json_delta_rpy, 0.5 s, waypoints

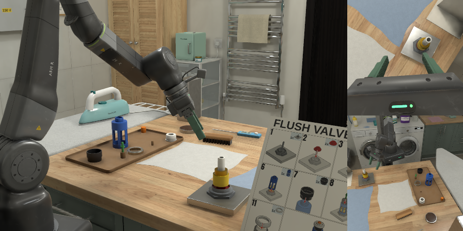R 452 -319 1040, 13 -47 -87, -93 -35 4, 80. Base. Camera -639 -662 1395, 90 35 -26, 36 -93 -1

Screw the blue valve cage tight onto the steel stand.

{"arm": {"position": {"x": 108.6, "y": 169.0, "z": -3.7}, "rotation": {"roll": 11.2, "pitch": 6.4, "yaw": 21.8}}, "base": {"forward": -0.3, "left": -0.1, "turn_left": 0.0}}
